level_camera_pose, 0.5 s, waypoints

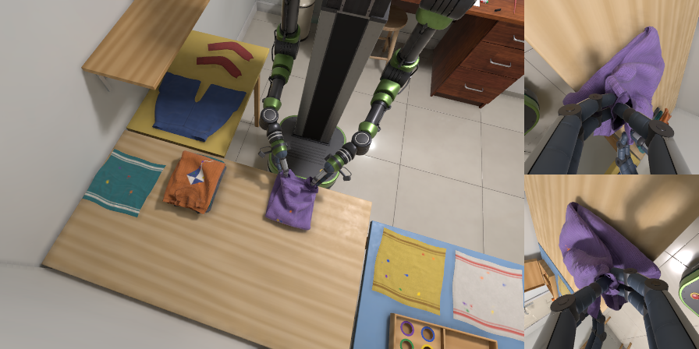R 108 1015 451, 25 76 -60, -21 65 73, 0, tips 0 -8 144, 12 6 145, -12 6 146. L 230 1014 413, -55 76 -36, -59 -65 -48, 0, tips 0 10 145, 12 -3 145, -12 -2 146. Base. Camera 1081, 1 91 40, 100 -1 0
R527754363525576440479565573000t500500500i500500500m500500500 L557754353445576464441435452000t500500500i500500500m500500500 B500500500

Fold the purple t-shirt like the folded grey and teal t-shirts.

R528757367525571434480570568000t500520489i500486493m500484493 L559758357442571460445430455000t500479489i500514493m500517491
